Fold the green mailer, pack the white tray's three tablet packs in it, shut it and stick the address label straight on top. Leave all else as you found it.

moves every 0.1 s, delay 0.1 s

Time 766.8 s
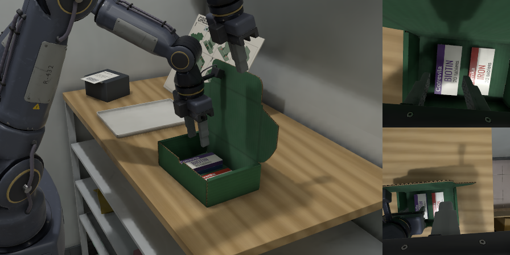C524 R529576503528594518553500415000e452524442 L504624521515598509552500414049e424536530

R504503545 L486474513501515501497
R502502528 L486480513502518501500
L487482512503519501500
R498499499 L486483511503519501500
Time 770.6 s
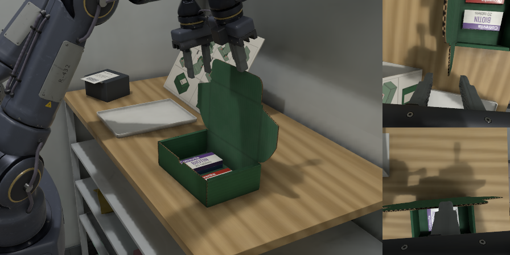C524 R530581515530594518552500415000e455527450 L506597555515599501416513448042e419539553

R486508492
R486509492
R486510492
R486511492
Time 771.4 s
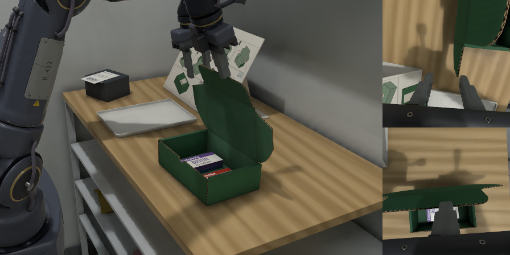C524 R519585508531593519552500415000e447522440 L506597554515599501416513448042e419539553

R490522495
R491521496
R494520497
R497520499
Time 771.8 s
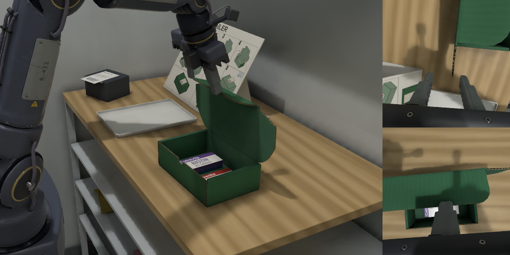C524 R515594506530594518552500415000e446521438 L506597554515599501416513448042e419539553

R500521501
R502517502
R500502500
R498484499
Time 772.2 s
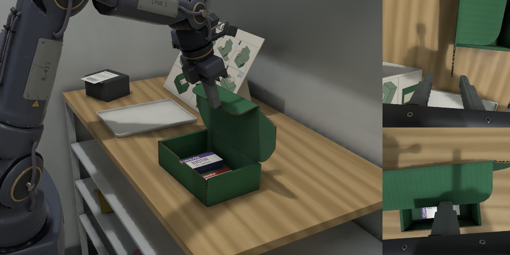C524 R515601506529594518552500415000e448522440 L506597555515599501416513448042e419539553

R500475500
R503476502
R507477504
R509478504500499500500
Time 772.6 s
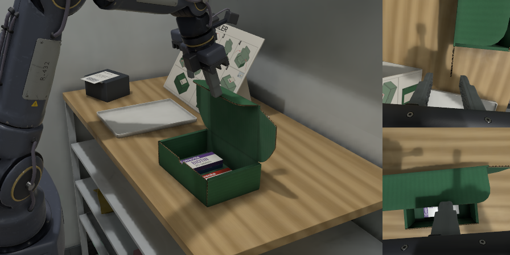C524 R516591507529594518552500415000e447522439 L506597555515599501416513448042e419539553

R507482496498492500500
R503486487497485499500
R503489483496482499500
R506492482496482499500
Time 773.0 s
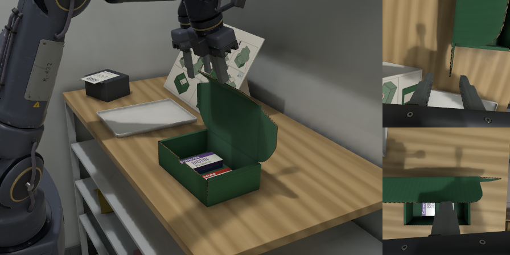C524 R519584504527594519564497424000e448522436 L506597554515599501416513448042e419539553

R509496482496482499500
R510499483496482499500
R511500483496481499500
R511500483496482499510
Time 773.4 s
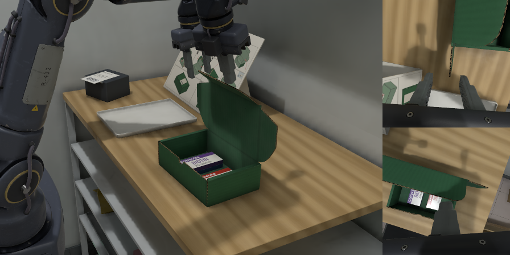C524 R523582497523595520581492442000e450523434 L506597554515599501416513448042e419539553

R511501483496482499507
R511501484496482499511
R511501483496482499500
R512501483496482499514
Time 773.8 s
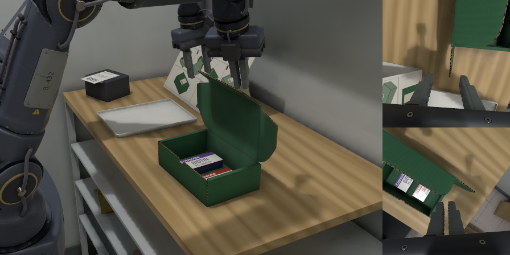C524 R529583489518596520595488471005e455525431 L506597554515599501416513448042e419539553

R512501483496481499500
R512502486496482499507
R514506490496482499500
R515510496496482499507
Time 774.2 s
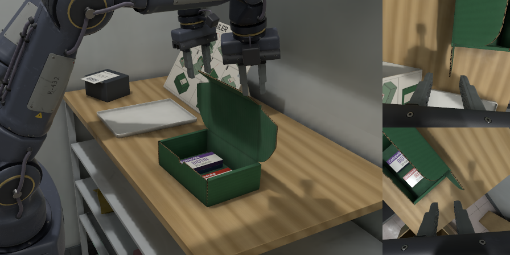C524 R535584482514597519599486499025e460528432 L506597554515599501416513448042e419539553

R514513502496482498500
R513514505496481498507
R512514506496481499500
R512514506496482499500
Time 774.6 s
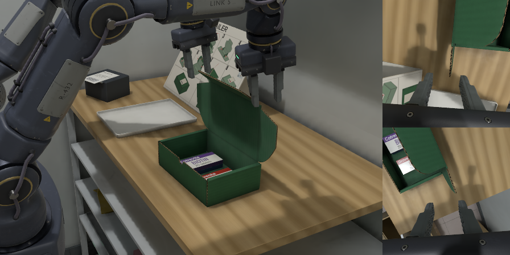C524 R541589483511598517596485525039e466531435 L506597554515599501416513448042e419539553

R513515507496483499500
R513514507496485499500
R509509504498491499500
hold
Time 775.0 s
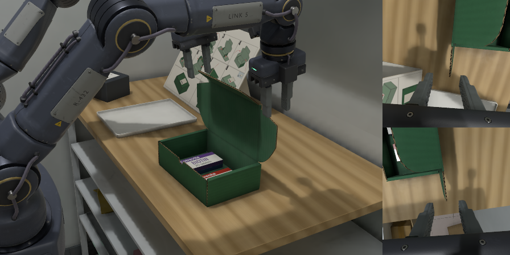C524 R547596486508599513586487549039e474538440 L506597554515599501416513448042e419539553

R499499500
hold
hold
hold
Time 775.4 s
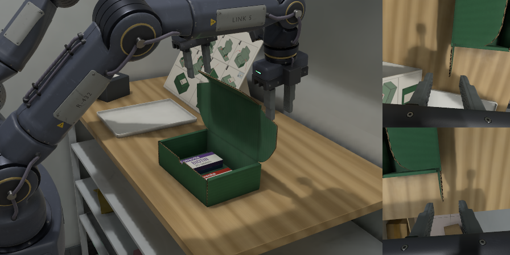C524 R548597486508599513585486552039e474539440 L506597554515599501416513448042e419539553

R497508500497500504500 L497509499498500504496
R495518501495499507489 L496518498496500507486
R497523502495499507500 L498522499496500507500
R498520501497500505500 L499519499497500504500
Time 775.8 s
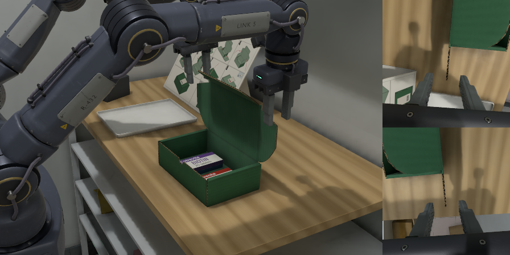C524 R547604487500600508585496553039e478543444 L506604554507600496415504448042e423543554

R497511500 L498511499
L498503499
L499499499500500500500
R499499500500500500472 L499499500500500500472
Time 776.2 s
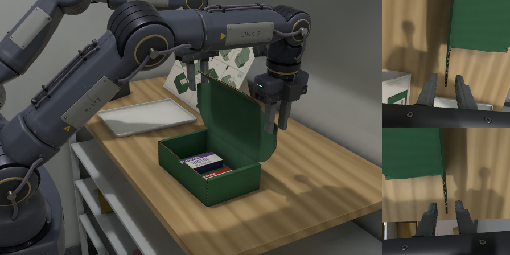C524 R547607487498600507585498553028e479544445 L506607554506600495415502448028e424544555

hold
L499499500
hold
hold
